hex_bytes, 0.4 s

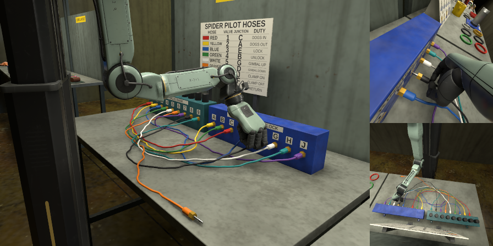R 228 363 912, 3 97 23, 59 17 -79, 0, tips 22 50 129, 24 71 130, 8 52 89, -13 49 80. Base. Camera 415, 0 29 96, 100 0 0

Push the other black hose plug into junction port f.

83C7E180B800800800FFF81989579282175A7A78007FF7D18008007D1800800800
